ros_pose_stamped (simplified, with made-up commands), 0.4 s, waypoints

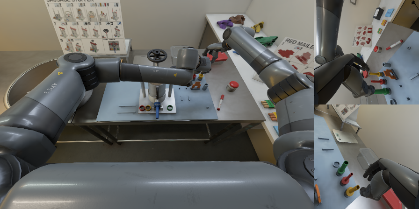R 743 -335 180, 0 0 -100, 86 51 0, 29, tips 17 24 123, 26 69 125, 6 70 124, -13 40 66. L 582 -219 232, 55 0 -84, -15 98 -10, 28, tips 17 -16 124, 26 -77 125, 6 -44 75, -13 -40 67. Base. Head 0 58. Camera 119 0 654, 52 0 -85, -1 -100 0
right_pose: {position: {x: 0.7427, y: -0.3353, z: 0.1796}, orientation: {x: -0.496, y: -0.868, z: 0.001, w: 0.002}}
right_gripper: {position: 0.0290}
right_thumb: {thumb_x: 0.0165, thumb_y: 0.0240, thumb_z: 0.1233}
right_index: {index_x: 0.0256, index_y: 0.0694, index_z: 0.1245}
right_middle: {middle_x: 0.0056, middle_y: 0.0695, middle_z: 0.1243}
right_ring: {ring_x: -0.0131, ring_y: 0.0403, ring_z: 0.0664}
left_pose: {position: {x: 0.5824, y: -0.2188, z: 0.2320}, orientation: {x: -0.087, y: 0.954, z: -0.028, w: 0.286}}
left_gripper: {position: 0.0284}
left_thumb: {thumb_x: 0.0171, thumb_y: -0.0157, thumb_z: 0.1237}
left_index: {index_x: 0.0263, index_y: -0.0774, index_z: 0.1252}
left_middle: {middle_x: 0.0056, middle_y: -0.0439, middle_z: 0.0751}
left_ring: {ring_x: -0.0131, ring_y: -0.0403, ring_z: 0.0670}
base: {forward: 0.0000, left: 0.0000, turn_left: 0.000}
head: {pan: -0.008, tilt: 1.020}

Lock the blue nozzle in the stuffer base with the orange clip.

right_pose: {position: {x: 0.7423, y: -0.3363, z: 0.1796}, orientation: {x: -0.496, y: -0.868, z: 0.001, w: 0.003}}
right_gripper: {position: 0.0292}
right_thumb: {thumb_x: 0.0165, thumb_y: 0.0241, thumb_z: 0.1233}
right_index: {index_x: 0.0257, index_y: 0.0694, index_z: 0.1245}
right_middle: {middle_x: 0.0056, middle_y: 0.0694, middle_z: 0.1243}
right_ring: {ring_x: -0.0133, ring_y: 0.0404, ring_z: 0.0664}
left_pose: {position: {x: 0.6411, y: -0.2811, z: 0.1172}, orientation: {x: -0.087, y: 0.921, z: -0.039, w: 0.377}}
left_gripper: {position: 0.0286}
left_thumb: {thumb_x: 0.0171, thumb_y: -0.0156, thumb_z: 0.1237}
left_index: {index_x: 0.0262, index_y: -0.0776, index_z: 0.1252}
left_middle: {middle_x: 0.0056, middle_y: -0.0439, middle_z: 0.0756}
left_ring: {ring_x: -0.0131, ring_y: -0.0396, ring_z: 0.0664}
